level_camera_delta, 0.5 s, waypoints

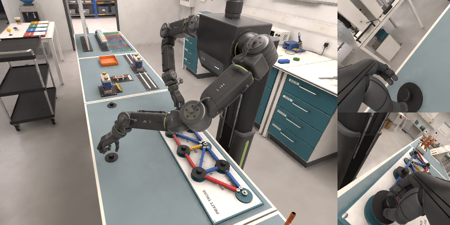R 86 681 1070, 7 100 -1, 47 -4 -88, 16, tips 12 24 104, 20 53 106, 4 51 105, -9 35 47, -18 35 43. L -249 688 714, 0 100 1, 99 0 14, 43, tips 12 -11 104, 20 -67 105, 6 -67 105, -8 -33 55, -18 -33 50. Base. Camera 737, 2 55 83, 100 -3 0

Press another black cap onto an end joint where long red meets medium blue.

R500522500500500500485t503519494i498489496m500493497r500500500l500500500 L500500500500500500501t500500500i500500500m500500500r500500500l500500500 B500500500
